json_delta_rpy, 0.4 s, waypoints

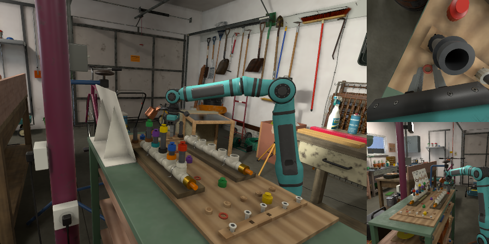R 484 -513 24, 0 0 -100, 74 67 0, 24. Camera 1126 525 376, -55 -80 -22, -83 55 6

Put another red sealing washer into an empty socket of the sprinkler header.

{"arm": {"position": {"x": 0.0, "y": 5.0, "z": 49.6}, "rotation": {"roll": 0.1, "pitch": 0.1, "yaw": 0.0}, "grip": 0.18}}
